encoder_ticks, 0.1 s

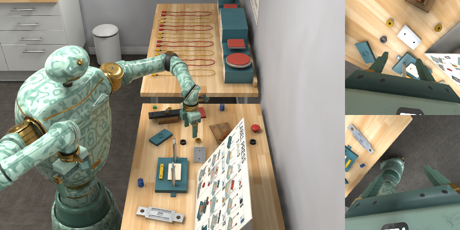R joints 126 64 -85 124 -114 136 -167, 359 -278 1143, 0 0 -100, 0 -100 0, 110. L joints 78 72 -70 118 123 -115 -41, 417 348 953, 0 0 -100, 83 -56 0, 74. Torso joints 300. Base. Camera 1171 -887 2147, -45 65 -61, 84 55 -3
3480,2780,1080,3457,747,3601,144,110,2941,2868,1253,3392,3446,744,1580,74,300,0,0,2048

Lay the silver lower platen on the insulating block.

3481,2780,1080,3457,747,3601,145,110,2915,2868,1238,3359,3385,798,1709,74,300,0,0,2048
